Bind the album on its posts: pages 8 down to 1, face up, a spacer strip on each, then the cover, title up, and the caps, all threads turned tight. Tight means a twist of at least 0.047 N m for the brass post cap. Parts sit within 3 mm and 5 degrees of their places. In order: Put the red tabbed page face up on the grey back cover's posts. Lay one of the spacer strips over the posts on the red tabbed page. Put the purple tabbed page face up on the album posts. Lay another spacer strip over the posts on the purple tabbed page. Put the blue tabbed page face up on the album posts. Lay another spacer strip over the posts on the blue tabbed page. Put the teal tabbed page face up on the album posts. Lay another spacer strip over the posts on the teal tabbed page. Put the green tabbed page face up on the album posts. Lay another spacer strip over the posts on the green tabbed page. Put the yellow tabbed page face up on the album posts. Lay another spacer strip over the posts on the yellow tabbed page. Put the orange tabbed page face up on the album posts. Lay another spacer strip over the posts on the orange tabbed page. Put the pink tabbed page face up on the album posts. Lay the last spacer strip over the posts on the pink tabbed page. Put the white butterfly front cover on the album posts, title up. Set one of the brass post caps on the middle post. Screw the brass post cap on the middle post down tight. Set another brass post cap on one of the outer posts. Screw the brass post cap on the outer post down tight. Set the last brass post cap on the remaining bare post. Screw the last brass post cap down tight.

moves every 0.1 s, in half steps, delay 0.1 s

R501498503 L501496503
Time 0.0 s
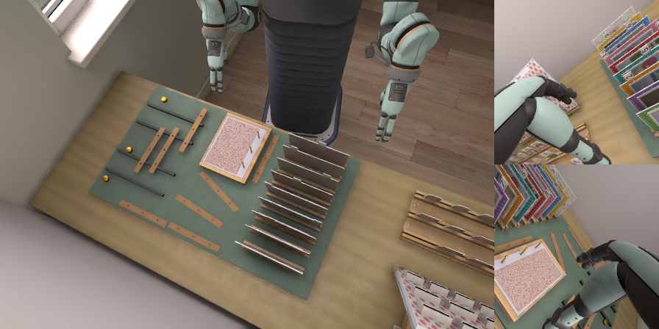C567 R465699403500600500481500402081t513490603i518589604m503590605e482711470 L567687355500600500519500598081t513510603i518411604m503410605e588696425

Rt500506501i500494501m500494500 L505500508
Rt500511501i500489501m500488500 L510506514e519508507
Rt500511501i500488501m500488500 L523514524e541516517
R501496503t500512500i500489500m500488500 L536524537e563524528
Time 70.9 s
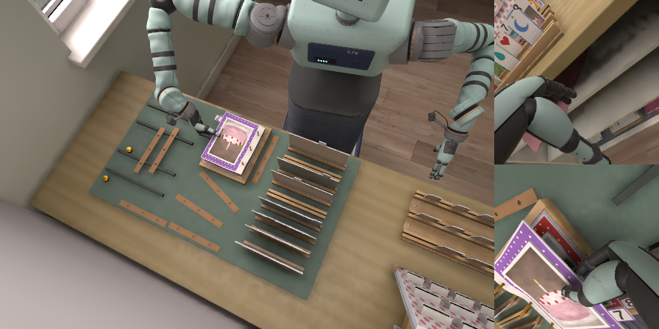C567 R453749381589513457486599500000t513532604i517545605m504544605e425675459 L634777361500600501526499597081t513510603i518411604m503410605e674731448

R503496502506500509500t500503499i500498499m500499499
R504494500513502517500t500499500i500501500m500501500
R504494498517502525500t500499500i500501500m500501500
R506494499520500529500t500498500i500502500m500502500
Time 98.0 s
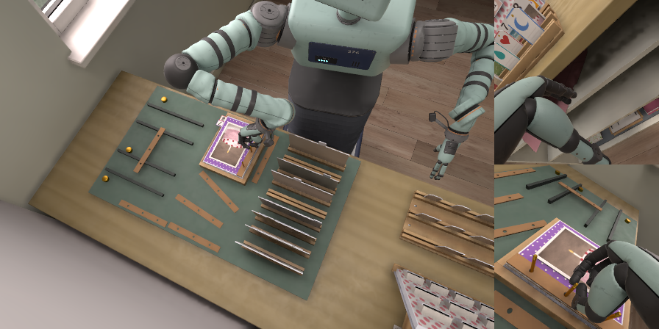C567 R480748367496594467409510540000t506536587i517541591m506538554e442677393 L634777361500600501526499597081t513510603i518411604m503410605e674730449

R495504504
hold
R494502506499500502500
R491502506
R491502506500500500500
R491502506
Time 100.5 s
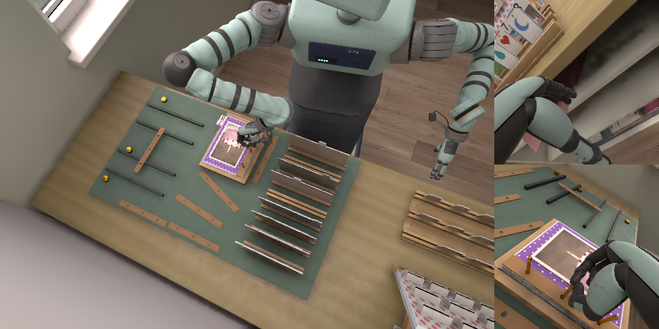C567 R479749369495594467409509540000t510535589i517541590m506538555e441676394 L634777361500600501526500597081t513510603i518411604m503410605e674730449

R500502507t505501500i500501500
R502500511m500500501
R504494512m500499502
R504488512501500498500t503501500
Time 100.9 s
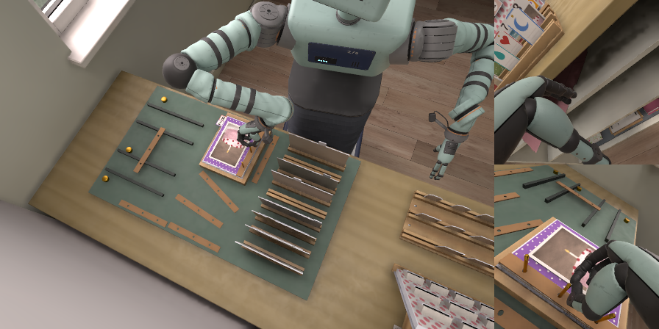C567 R480749370495594467409509540000t511535589i517542590m506537555e441677394 L634777361500600501526499597081t513510603i518411604m503410605e674730449

R500478507510500495500
R495472504518500490500m500500501
R493472503521500489500
R494478501517500492500i501500500
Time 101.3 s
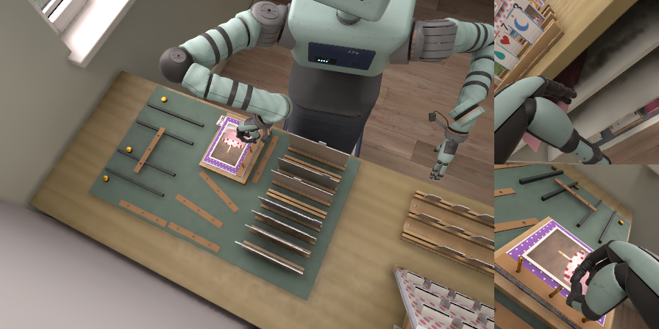C567 R480744371500597475409510541000t512535589i517542591m506537557e440674396 L634777361500600501526499597081t513510603i518411604m503410605e674730449

R497488501510500495500t503501500
R499496502
Rt502500499
hold
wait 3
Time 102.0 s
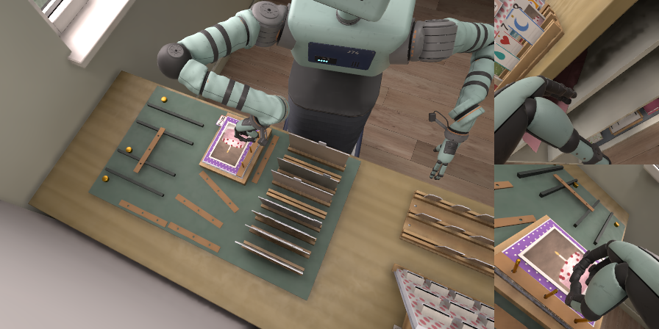C567 R479743372503598482409510541000t513534589i518542591m506537557e439672398 L634777361500600501526499597081t513510603i518411604m503410605e674730449

R498498503
hold
Rt501501500
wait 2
Rt501500501i499501502m500500501
Rt500493508i498510510m499499512
Rt500475515i500529516m498510533
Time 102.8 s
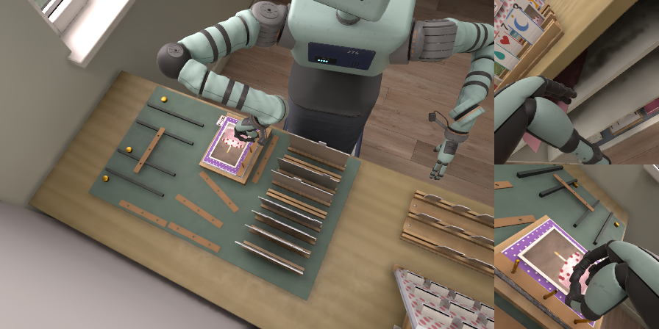C567 R479743372503598482409510541000t513534590i517543592m506537558e438672399 L634777361500600501526499597081t513510603i518411604m503410605e674730449

Rt499463513i501539511m498534544
Rt500463506i502534503m499552535
Rt500477500m500543516
Ri500508498
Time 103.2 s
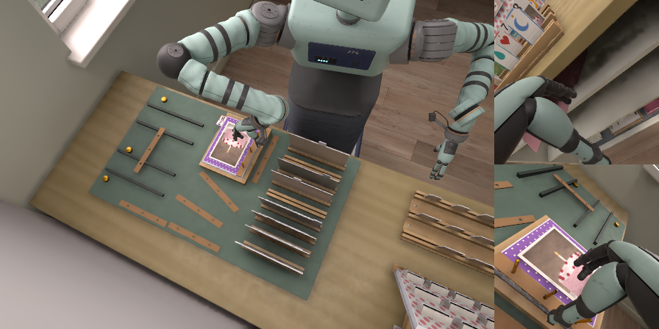C567 R479743372503598482409510541070t513496605i518584606m503574606e438672399 L634777361500600501526499597081t513510603i518411604m503410605e674730449

Rt500495499i500504499m500509499
Rt500498499i500502499
Rt500499500m500501500
R502494497499498502500t500506502i500495501m500494500
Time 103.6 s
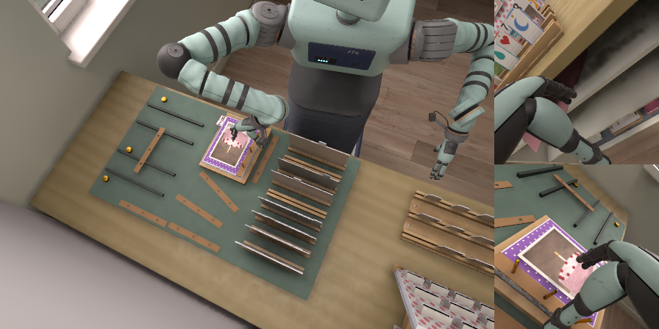C567 R479743372503598482409510541081t513489603i518588605m504589605e438672399 L634777361500600501526499597081t513510603i518411604m503410605e674730449

R502490489499494502500t500512502i500491501m500488500
R505482477502488501500t500513501i500490500m500489500
R507470462502482501500t500511500m500489500
R509458444501474503500t500508499m500488500
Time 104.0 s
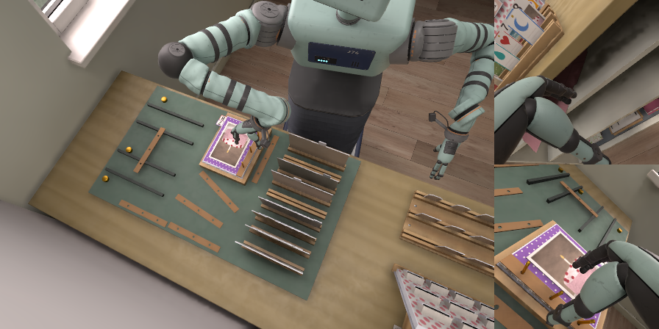C567 R480740368503598483407509535063t513501605i518575607m504578605e440671397 L634777361500600501526499597081t513510603i518411604m503410605e674730449

R512450429502468504500t500510500i500495499m500488500
R514444421502464504500t500511500i500491500m500488500
R515442420501462506500t500511500i500489500m500488500
R516448422500460504500t500510500i500489500m500494500
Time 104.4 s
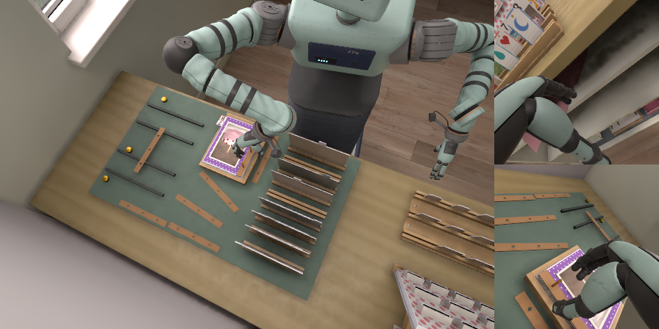C567 R483729352504599486401506511041t513513605i518568606m504563606e446663395 L634777361500600501526499597081t513510603i518411604m503410605e674730449

R517454428500460504500t500502500i500495500m500499500
R518464434500462504500t500504499i500496499m500497499
R520474439502462504500t500502500i500496500m500498500
R522480446502460504500t500501500i500497500m500499500
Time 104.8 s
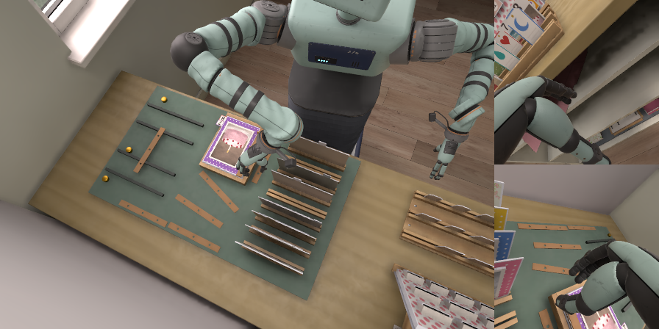C567 R487721336504599489402503482027t513519604i518560605m504558605e453657391 L634777361500600501526499597081t513510603i518411604m503410605e674730449

R525486449500460504500t500505499i500495499m500499499
R524488451500462504500t500501500i500498500m500499500
R524490451501462503500t500505499i500497499m500498499
R524490451501460503500t500500501i500501500m500500501
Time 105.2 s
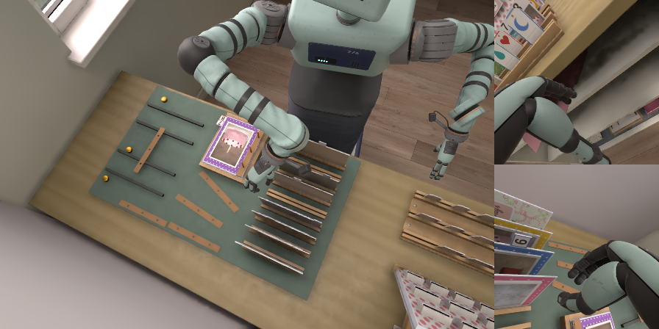C567 R492718324504600493411500455022t513522604i518556605m504556605e458657388 L634777361500600501526499597081t513510603i518411604m503410605e674730449

R524490451502460504500
R524490451502462504500t500499500
R524490451501462503500e513522480
R525490452501462503500
